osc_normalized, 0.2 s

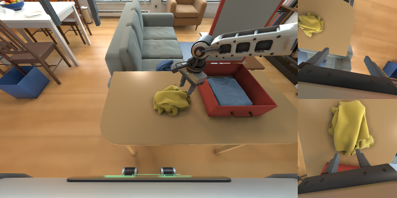R 462 -180 113, -1 0 -100, 92 40 -1, 51. L 489 215 391, 0 0 -100, 0 100 0, 110. Base. Head 0 54. Camera 113 0 514, 58 0 -81, 0 -100 0

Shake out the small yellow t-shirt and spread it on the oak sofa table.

[0.027, -0.022, -0.033, -0.001, 0.003, -0.190, 0.12, 0.000, 0.000, 0.000, 0.000, 0.000, 0.000, -1.00, 0.000, 0.000, 0.000, 0.000, 0.000]
